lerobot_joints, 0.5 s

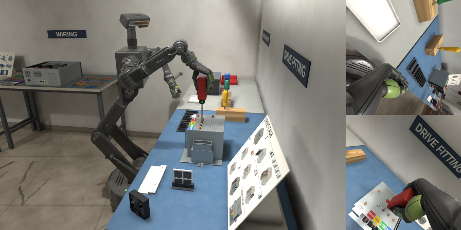R joints 80 82 -48 78 86 -85 -6, 454 -562 336, 0 2 -100, 100 2 0, 34, tips 22 20 124, 19 71 125, 3 68 125, -13 63 122, -28 65 109. L joints 75 74 -123 131 -140 -2 -26, 307 95 111, -1 -100 4, -53 4 85, 0, tips 15 -44 124, 21 -54 126, 4 -51 125, -13 -51 121, -28 -53 109. Torso joints 421. Base. Camera 372 -1775 676, -5 93 -37, 100 4 -3
{"right_j1.pos": 80.2, "right_j2.pos": 81.9, "right_j3.pos": -47.7, "right_j4.pos": 78.3, "right_j5.pos": 86.4, "right_j6.pos": -84.9, "right_j7.pos": -6.3, "right_grip.pos": 36, "right_thumb_x.pos": 22.5, "right_thumb_y.pos": 20.3, "right_thumb_z.pos": 124.5, "right_index_x.pos": 19.4, "right_index_y.pos": 70.9, "right_index_z.pos": 125.2, "right_middle_x.pos": 2.8, "right_middle_y.pos": 68.3, "right_middle_z.pos": 124.8, "right_ring_x.pos": -12.6, "right_ring_y.pos": 62.5, "right_ring_z.pos": 121.8, "right_little_x.pos": -28.0, "right_little_y.pos": 65.2, "right_little_z.pos": 109.5, "left_j1.pos": 75.3, "left_j2.pos": 74.0, "left_j3.pos": -122.9, "left_j4.pos": 131.0, "left_j5.pos": -140.0, "left_j6.pos": -2.1, "left_j7.pos": -25.5, "left_grip.pos": 0, "left_thumb_x.pos": 14.8, "left_thumb_y.pos": -44.1, "left_thumb_z.pos": 124.2, "left_index_x.pos": 21.1, "left_index_y.pos": -54.2, "left_index_z.pos": 125.8, "left_middle_x.pos": 4.4, "left_middle_y.pos": -50.6, "left_middle_z.pos": 125.4, "left_ring_x.pos": -12.8, "left_ring_y.pos": -50.8, "left_ring_z.pos": 121.5, "left_little_x.pos": -27.7, "left_little_y.pos": -52.9, "left_little_z.pos": 109.3, "t1.pos": 420.7, "forward.pos": 0.0, "left.pos": 0.0, "turn_left.pos": 0.0}

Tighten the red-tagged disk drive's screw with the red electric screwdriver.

{"right_j1.pos": 81.6, "right_j2.pos": 81.4, "right_j3.pos": -47.4, "right_j4.pos": 82.0, "right_j5.pos": 79.5, "right_j6.pos": -86.9, "right_j7.pos": 6.6, "right_grip.pos": 21, "right_thumb_x.pos": 16.3, "right_thumb_y.pos": 60.6, "right_thumb_z.pos": 109.0, "right_index_x.pos": 20.7, "right_index_y.pos": 45.4, "right_index_z.pos": 117.2, "right_middle_x.pos": 3.9, "right_middle_y.pos": 55.2, "right_middle_z.pos": 119.5, "right_ring_x.pos": -12.1, "right_ring_y.pos": 59.9, "right_ring_z.pos": 120.5, "right_little_x.pos": -27.9, "right_little_y.pos": 65.2, "right_little_z.pos": 109.5, "left_j1.pos": 75.3, "left_j2.pos": 74.0, "left_j3.pos": -122.9, "left_j4.pos": 131.0, "left_j5.pos": -140.1, "left_j6.pos": -2.1, "left_j7.pos": -25.5, "left_grip.pos": 0, "left_thumb_x.pos": 14.8, "left_thumb_y.pos": -48.0, "left_thumb_z.pos": 123.0, "left_index_x.pos": 20.8, "left_index_y.pos": -51.2, "left_index_z.pos": 124.8, "left_middle_x.pos": 4.5, "left_middle_y.pos": -49.6, "left_middle_z.pos": 124.9, "left_ring_x.pos": -12.8, "left_ring_y.pos": -50.7, "left_ring_z.pos": 121.5, "left_little_x.pos": -27.7, "left_little_y.pos": -53.1, "left_little_z.pos": 109.3, "t1.pos": 420.7, "forward.pos": 0.1, "left.pos": -0.1, "turn_left.pos": 0.0}
